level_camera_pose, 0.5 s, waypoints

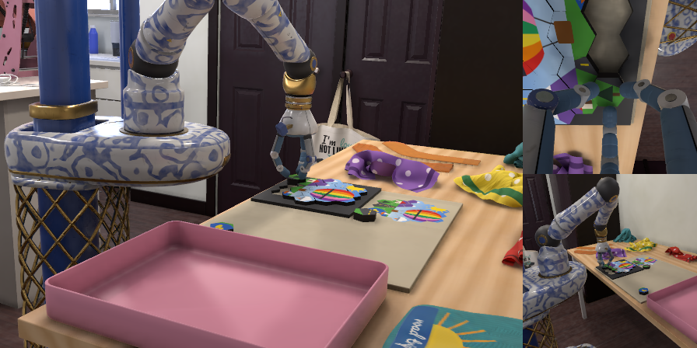R 92 337 1369, 1 100 1, -55 0 83, 27, tips 0 -22 145, 19 10 145, -18 10 145. Base. Camera 382, 1 24 97, 100 -3 0
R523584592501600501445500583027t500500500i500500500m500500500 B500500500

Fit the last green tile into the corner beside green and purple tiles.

R523586593501600501445500583012t500504498i494497497m506497497
